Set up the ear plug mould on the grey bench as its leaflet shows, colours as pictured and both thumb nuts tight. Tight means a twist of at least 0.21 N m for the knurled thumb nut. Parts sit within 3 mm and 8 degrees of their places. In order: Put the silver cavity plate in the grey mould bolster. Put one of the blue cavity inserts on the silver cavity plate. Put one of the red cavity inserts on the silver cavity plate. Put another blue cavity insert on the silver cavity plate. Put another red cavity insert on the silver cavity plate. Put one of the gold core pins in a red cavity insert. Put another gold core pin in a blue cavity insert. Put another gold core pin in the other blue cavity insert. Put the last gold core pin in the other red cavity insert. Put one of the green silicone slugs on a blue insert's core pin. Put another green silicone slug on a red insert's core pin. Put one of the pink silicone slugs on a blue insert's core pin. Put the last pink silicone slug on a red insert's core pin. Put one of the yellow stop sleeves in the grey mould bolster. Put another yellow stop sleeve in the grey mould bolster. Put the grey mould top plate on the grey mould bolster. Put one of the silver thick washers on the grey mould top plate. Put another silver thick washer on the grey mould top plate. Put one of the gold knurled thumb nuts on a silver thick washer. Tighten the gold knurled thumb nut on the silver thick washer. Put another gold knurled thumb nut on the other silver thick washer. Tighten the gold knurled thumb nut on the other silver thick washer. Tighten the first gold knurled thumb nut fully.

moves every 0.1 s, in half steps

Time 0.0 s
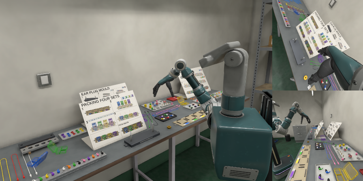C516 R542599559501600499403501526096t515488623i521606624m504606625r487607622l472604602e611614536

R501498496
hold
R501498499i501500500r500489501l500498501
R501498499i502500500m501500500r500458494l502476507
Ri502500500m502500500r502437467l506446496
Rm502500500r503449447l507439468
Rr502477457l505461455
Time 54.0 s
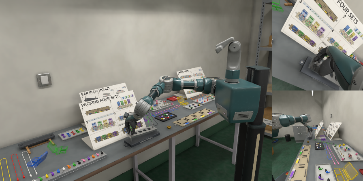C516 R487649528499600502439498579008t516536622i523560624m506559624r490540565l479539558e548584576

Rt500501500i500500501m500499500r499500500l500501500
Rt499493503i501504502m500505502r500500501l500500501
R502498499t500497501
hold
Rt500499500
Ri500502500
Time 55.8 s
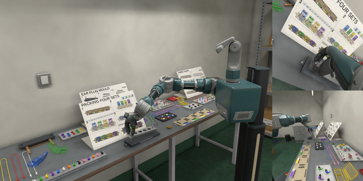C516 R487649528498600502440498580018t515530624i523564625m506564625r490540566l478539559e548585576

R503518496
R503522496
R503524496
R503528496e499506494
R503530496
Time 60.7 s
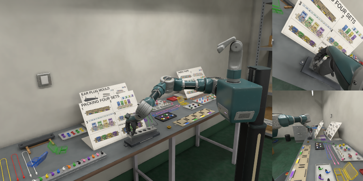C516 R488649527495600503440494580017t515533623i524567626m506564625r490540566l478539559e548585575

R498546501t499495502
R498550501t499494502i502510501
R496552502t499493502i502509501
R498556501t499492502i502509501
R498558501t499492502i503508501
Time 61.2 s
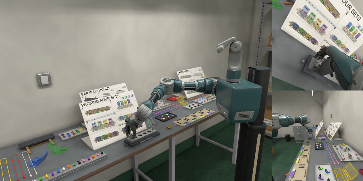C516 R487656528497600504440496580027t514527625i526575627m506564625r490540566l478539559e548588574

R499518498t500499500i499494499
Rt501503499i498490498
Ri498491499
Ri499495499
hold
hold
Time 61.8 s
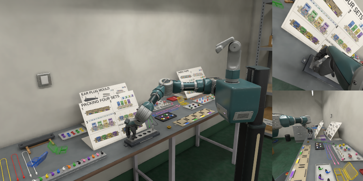C516 R487656528497600504440496580019t515529624i524564625m506564625r490540566l478539559e548589575

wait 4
R502500499
hold
hold
R504474498t500494500i500506500m500506500
R504446500t500492500i500508500m500508500e504466507
R510416506e506448517
R519408520
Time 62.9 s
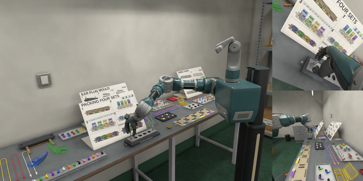C516 R488647528497600504439495579033t514523624i524571625m506571625r490540566l478539559e549583576

R537424547
R553454576
R564482593
R566494597e535488612
R568500596e542490607
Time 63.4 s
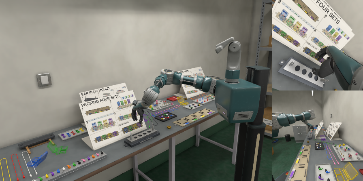C516 R500636547497600503439495579035t514522624i524572625m506572626r490540566l478539559e554575599

R568502596e548492601
R569504598
R568502596
R568502596
R568502596
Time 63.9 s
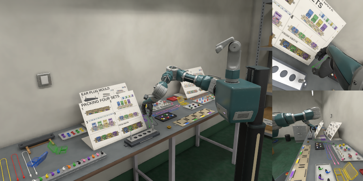C516 R516636572497600503439495579035t514522624i524572625m506572626r490540566l478539559e569575624

R568500596e587510589
R568500596499500498500e598512585
R567500594e607520581
R568502596e614530573
R568500596
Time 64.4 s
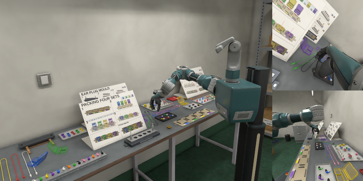C516 R533636597497600503439496579035t514522624i524572625m506572626r490540566l478539559e594580646

R568500596
R567500594
R567500594
R566500597
R566500597e643564500
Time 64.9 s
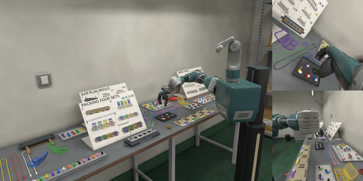C516 R549636622497600503439496579035t514522624i524572625m506572626r490540566l478539559e629592656

R566500597
R559502596
R540500603500500500500
R514500609e564528481
R480500608499500498500e513508496
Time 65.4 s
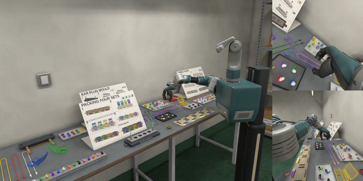C516 R561636649497600503439496579035t514522624i524572625m506572626r490540566l478539559e656604652

R453500604499500498500e477496507
R434498597499500498500
R430500593497500499500
R428508589
R434522582499500498500
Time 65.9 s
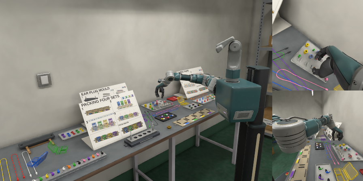C516 R546637674500600500439500579035t514522624i524572625m506572626r490540566l478539559e645599655

R450552561
R468576534
R487578513
R496560500
R502534495
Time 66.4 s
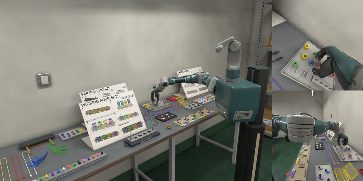C516 R538653684501600500439501579035t514522624i524572625m506572626r490540566l478539559e637595656

hold
hold
hold
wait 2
R498496496
hold
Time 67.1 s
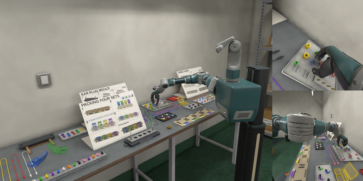C516 R538654683500600500439500579035t514522624i524572625m506572626r490540566l478539559e637595656

hold
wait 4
R499512503
R496524506
R496528504
R498520501
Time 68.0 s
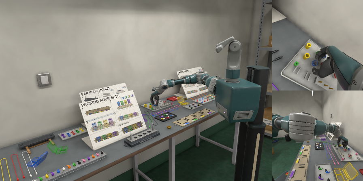C516 R537658684500600500439500579035t514522624i524572625m506572626r490540566l478539559e635595656

R502510499
hold
hold
Rt501504500i500497500m500497500
Rt501506500i500495500m500495500
Ri500495500m500495500
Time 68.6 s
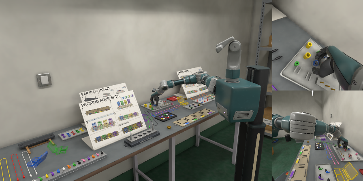C516 R537660684500600500439500579030t515525624i524569625m506569626r490540566l478539559e635594656

Rt500505500i500495500m500494500
Rt500504500i500495500m500495500
Rt500504500i500495500m500494500
Rt500501500i500495500m500494500
Rt500499500i500499500m500494500
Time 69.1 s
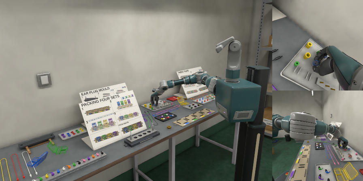C516 R537660684500600500439500579018t515529625i524563626m506562626r490540566l478539559e635594656

Rt500506498i499497499m500498498
Rt501515496i499495498m500496497r500500497l501501498
R503496496
R503484496t501513497i499494498r500500497l501500497e504508498
R501466497i499493498m500494498r500500497l500500498
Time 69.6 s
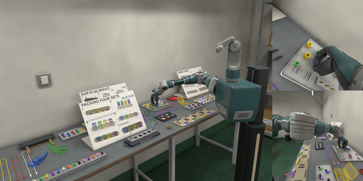C516 R537659684500600500439500579016t515531624i524563625m506561625r490540563l479540557e635595656

R502446499l500500498
R504428498r500500497l500500498
R507408492t501514496i498492498m499494497r500500497l500501498
R513396482t501516495m499493497l500501498
R534412456t501517494i498491497m499492496r500501497l500501498
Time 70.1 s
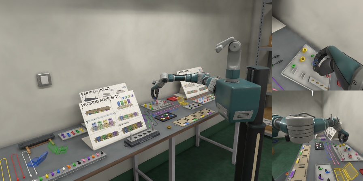C516 R538640683500600500439500579016t515531624i524563626m506561625r490540559l478541554e637596656

R552440429m500493497l500501498e544528494
R564472408t501516495l500501498
R558490397r500501499
R541500388
R518500384
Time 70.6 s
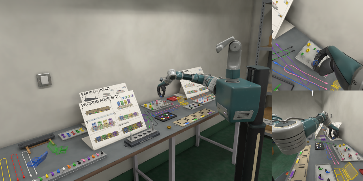C516 R551632662499600501439499579015t515531624i524563625m506561625r490542556l478542551e648601654

R492500381r499502499
R473500382
R459500382
R456500384
R456500385
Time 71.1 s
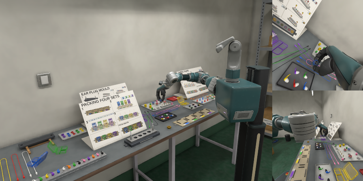C516 R545632632500600500439500579015t515531624i524562625m506561625r490543556l478542551e631593656

R459498386
R459498386e386454478
R459496386e386448469
R460496388
R460496388
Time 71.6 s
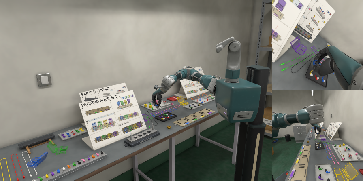C516 R534632604500600500439500579015t515531624i524562625m506561625r490543556l478542551e601580649

R459498386
R457496387
R459498386e402470419
R459498386
R459496386501500502500
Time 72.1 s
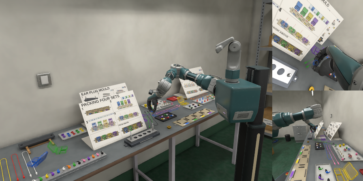C516 R523632575500600500439500579015t515531624i524563625m506561625r490543556l478542551e574572629

R460496388e424488406
R460496388e436472398
R460498388e445472393
R459498386e451486393
R457498387e456500394
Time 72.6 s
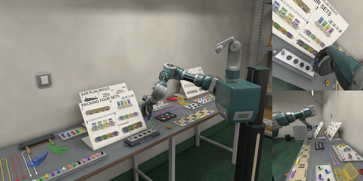C516 R513632547500600500439500579015t515531624i524562625m506561625r490543556l478542551e558568602

R453496392e463506393
R448498405499500503500e471512401
R438508457501500506500e484518445
R432524511500500509500e492524488
R449556537500500509500e494534510
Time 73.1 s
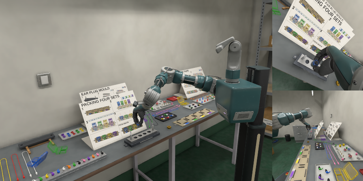C516 R498634530498600501439498580015t515531624i524562625m506561625r490543556l478542551e551571584

R473584527e492544506
R494586510
R501564502
R503532501
R503510501
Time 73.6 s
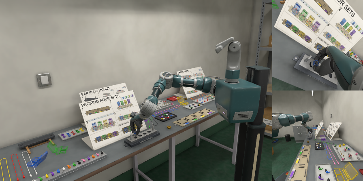C516 R495651534496600501439497579015t515531624i524562625m506561625r490543556l478542551e550579584

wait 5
R504500498
hold
hold
R502498499
hold
hold
R502498499
hold
Rt500516495
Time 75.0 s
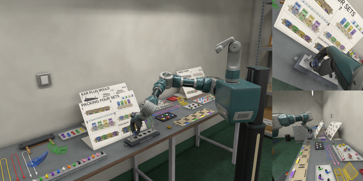C516 R495652534496600500439497579015t515531624i524562625m506561625r490543556l478542551e550580585

hold
hold
R501508497
R499516498
R501518497
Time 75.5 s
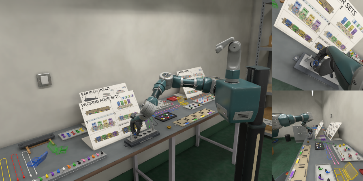C516 R494653534496600501439497579015t515531624i524562625m506561625r490543556l478542551e550581584

R501512497
hold
hold
hold
R502506499
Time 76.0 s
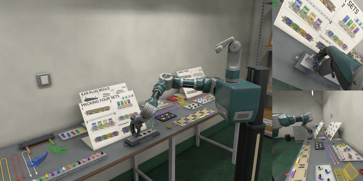C516 R494655534495600500439497579015t515531624i524562625m506561625r490543556l478542551e549582584

R502512499
R502512499
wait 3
Rt501508498i499495499m500497499
Rt500501500i500499500m500499500
Rt500499500i500501500m500501500
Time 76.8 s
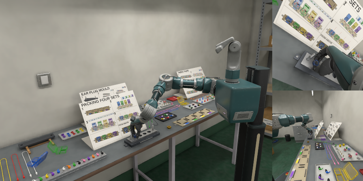C516 R494657534496600500439497579017t515530624i524563626m506561625r490543556l478542551e549583584

Rt500499500i500502500m500501500
Rt500499500i500502500m500502500
Rt500498500i500503500m500503500
Rt500492500i500507500m500510500r500498504l501498502
Rt500493500m500509500l500499503
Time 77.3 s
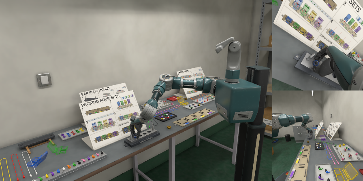C516 R494657534495600500439497579025t514526624i524568626m506566626r490543556l478541551e549583584

Rr500498507l501498506
Rl500500504
Rr500500504l500500502
Rr500500502l500500502
Rr500500502
Rr500500502
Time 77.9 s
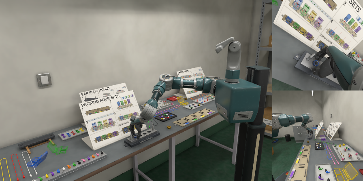C516 R494657534495600500439497579036t514521624i524572626m506573626r490541564l478540558e549583584

R504490498l501500501
R504476498
R504456498e503474501
R504438498l500499501e504462500
R510422488
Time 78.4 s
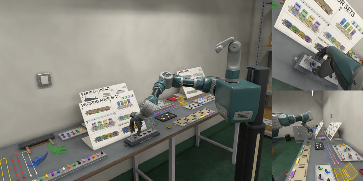C516 R495649534495600501439497579036t514521624i524572626m506573626r490541566l479539559e550578585

R525414470
R546430471
R570462492
R576492536e516482555
R568502578
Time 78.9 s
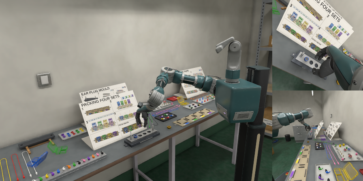C516 R507636532495600501439496579036t514521624i524572626m506573626r490541566l478539560e552570589

R554500605
R549500612
R548500610e553496606
R548500610
R548500610
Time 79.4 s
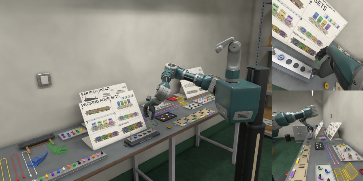C516 R519636560495600500439497579036t514521624i524572626m506573626r490541566l478539560e564569616

R548500610502500499500
R548500610e588512597
R548500610
R547500608
R547500608
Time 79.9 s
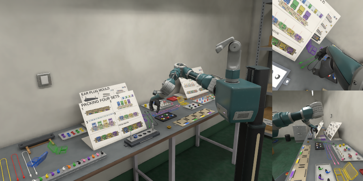C516 R530636589495600501439497579036t514521624i524572626m506573626r490541566l478539560e587574641

R548500610
R548500610
R548500610500500500500
R547498608
R547498608
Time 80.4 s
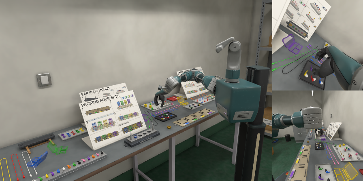C516 R542636618495600500439497579036t514521624i524572626m506573626r490541566l478539560e620589655

R547500608
R548500610e617570493
R548500610e608572484
R547498608
R545500609
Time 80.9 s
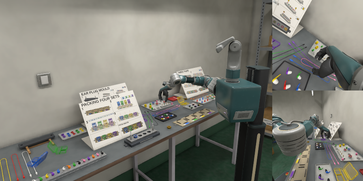C516 R553636646495600500439497579036t514521624i524572626m506573626r490541566l478539560e648605654

R546500611e568538475
R546500611e557534476
R547498608e543528479
R547498608e536518482
R542498611500500500500e521510489
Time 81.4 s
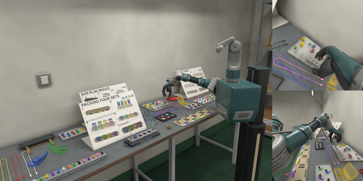C516 R564636675495600500439497579036t514521624i524572626m506573626r490541566l478539560e662613648

R534500613e505502497
R510502611501500497500e480492510
R482506607502500495500e452472524
R464528585501500493500e444470526
R468566552502500495500e461480517
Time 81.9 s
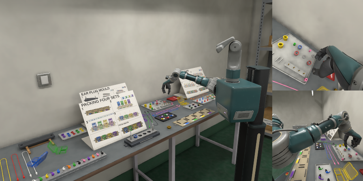C516 R565638703499600499439500579036t514521624i524572626m506573626r490541566l478539560e656609651

R480584523e483494506
R494576505e494504501
R498548496
R500522496
hold
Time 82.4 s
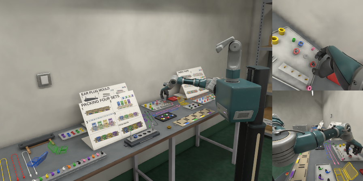C516 R563653706500600500439499579036t514521624i524572626m506573626r490541566l478539560e654609651

hold
hold
hold
hold
R500498496
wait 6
R502516499499500498500
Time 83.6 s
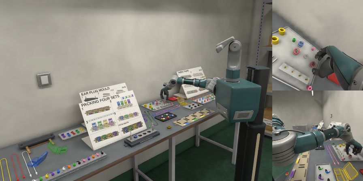C516 R563653706499600500439499579036t514521624i524572626m506573626r490541566l478539560e654609652

R502530499
R502532499
R499522498
R501512497
hold
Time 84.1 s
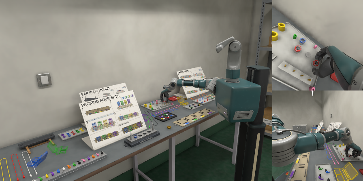C516 R563660706500600500439500579036t514521624i524572626m506573626r490541566l478539560e654609652

R501498497
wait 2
Rt501505500i500493500m500494500
hold
Rt500505500i500493500m500494500
Rt500504500i500493500m500494500
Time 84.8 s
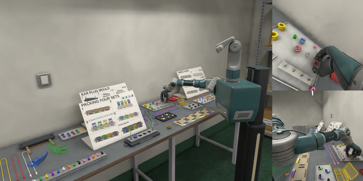C516 R563659706500600500439500579024t515526624i524565626m506566626r490541566l478539560e654609652

Rt500504500i500493500m500494500
Rt500504500i500497499m500494499
Rt500500499m500494500
Rt500501500i499497499m500499500
Rt501508498i499493499m500498499r500500499l500500499
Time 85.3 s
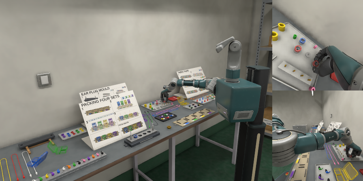C516 R563659706500600500439500579019t515527625i524561626m506560626r490541566l478539560e654609652

Rt501514497i499491498m500496497r500500497l501500497
R501492497t501515496
R501478497m500495498r500500497l501501497
R501456497i498491497r500500497l501501497
R501438497t502514496e495496503
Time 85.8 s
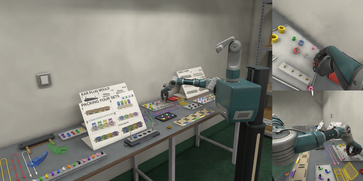C516 R563654706500600500439500579016t514529624i525560626m506560625r490541561l479540555e654608652

R499418494t503515496m500494497r500500497l500500498e488500504
R496400488t503517496i498490497m499493497l500500498
R489404465t503518495i497489497r500501497l500500498
R481428431i497489496r500501497l500501498
R473460404i497488496m500493497
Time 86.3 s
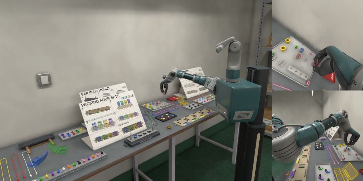C516 R560634697500600500439500579015t515530624i524560626m505560625r490541557l479540552e652607653

R468482391e490498503
R465494385r500501499l500501499e484500504
R467498385
R467498385
R467500385499500498500
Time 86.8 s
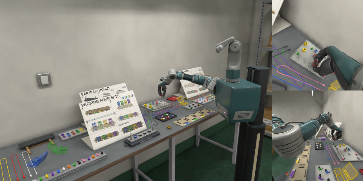C516 R552633668500600500439500579015t515529624i524560626m506559625r490542556l478541551e649605654

R465498385
R465498385
R467498385
R467498385
R467498385
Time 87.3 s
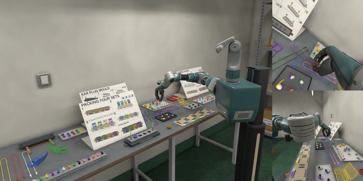C516 R543633639501600500439500579015t515529624i524560626m506559625r490542556l478541551e635595656

R466498387
R468498386500500500500
R467496385t501517495m500494498r499501499e399446481
R467496385
R466494387
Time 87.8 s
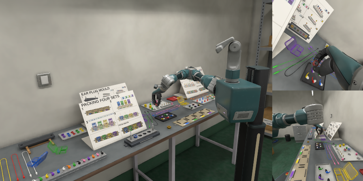C516 R534633610501600500439500579015t515530624i524560626m506560625r489543556l478541551e609582652

R470500385
R468498386
R468498386e397460433
R467496385e402462424
R467496385e407470417
